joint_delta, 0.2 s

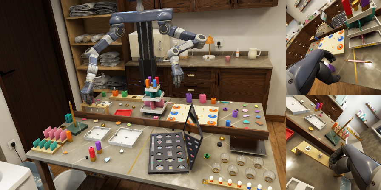R joints 43 60 -85 59 37 -46 40, 661 -299 86, 4 -1 -100, 98 -18 4, 3, tips 15 36 124, 24 54 125, 6 54 125, -10 40 64, -21 39 58. L joints 76 65 -108 110 26 -65 70, 464 299 132, 1 -2 -100, -94 -34 0, 51, tips 15 -14 124, 24 -80 125, 7 -80 125, -10 -40 66, -21 -39 59. Torso joints 716. Base. Camera 2018 389 752, -89 -20 -40, -18 98 -9

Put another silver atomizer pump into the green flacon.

R511527500533519469503497t502512496i498494498m500495497r500500497l501500498 L500501501501501499500501t500499500i500500500m500500500r500500500l501500499 T499 B500500500
